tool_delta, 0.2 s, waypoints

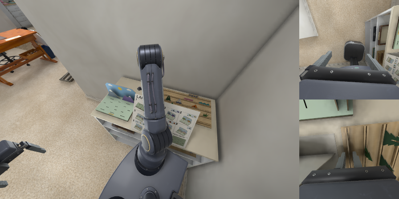R -2 703 513, 0 100 0, 34 0 94, 22. L -460 436 35, 0 100 0, 53 0 85, 110. Base. Head -58 52. Camera 1589, 0 79 62, 100 0 0

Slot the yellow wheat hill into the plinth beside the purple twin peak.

R500500503500500500500 L500500500500500500500
